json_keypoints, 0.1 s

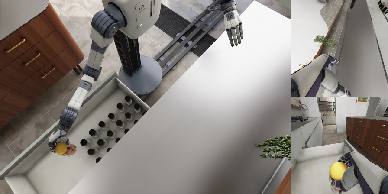R 224 -820 810, 47 -39 -79, -56 -83 8, 59, tips 15 11 124, 21 85 125, 4 86 125, -13 79 122, -28 87 110. L 539 249 993, 64 0 -76, -44 82 -37, 95, tips 15 8 124, 21 -100 126, 4 -103 125, -12 -102 121, -27 -100 105. Camera 623 -508 1750, -26 23 -94, 73 68 -4
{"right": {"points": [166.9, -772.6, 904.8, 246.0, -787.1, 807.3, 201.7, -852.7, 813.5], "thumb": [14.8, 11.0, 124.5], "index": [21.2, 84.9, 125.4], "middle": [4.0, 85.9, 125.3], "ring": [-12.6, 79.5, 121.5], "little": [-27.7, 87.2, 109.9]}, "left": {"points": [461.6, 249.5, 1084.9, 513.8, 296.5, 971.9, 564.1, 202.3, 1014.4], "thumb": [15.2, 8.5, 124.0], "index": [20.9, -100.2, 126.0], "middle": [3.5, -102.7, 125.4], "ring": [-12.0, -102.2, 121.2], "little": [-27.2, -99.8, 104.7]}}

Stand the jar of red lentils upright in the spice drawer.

{"right": {"points": [160.6, -793.9, 872.8, 234.8, -817.1, 775.8, 196.8, -869.3, 780.9], "thumb": [18.5, 55.2, 111.4], "index": [20.2, 58.3, 121.3], "middle": [4.6, 69.6, 122.2], "ring": [-11.8, 74.7, 120.9], "little": [-27.7, 88.0, 109.9]}, "left": {"points": [461.5, 250.0, 1084.9, 513.6, 297.1, 971.9, 564.1, 202.7, 1014.5], "thumb": [15.9, 8.8, 124.4], "index": [20.3, -102.5, 125.2], "ring": [-12.0, -102.4, 121.1], "little": [-27.6, -101.8, 103.5]}}
